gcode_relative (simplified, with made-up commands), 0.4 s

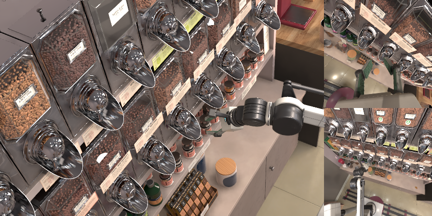R 545 121 1525, 73 0 -69, 49 -70 52, 37. Base. Camera -87 1007 2857, 47 -49 -74, -82 -56 -14

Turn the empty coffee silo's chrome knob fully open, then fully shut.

G91 G1 X19.2 Y35.9 Z88.7 A-9.6 B-10.8 C7.2 S37.3
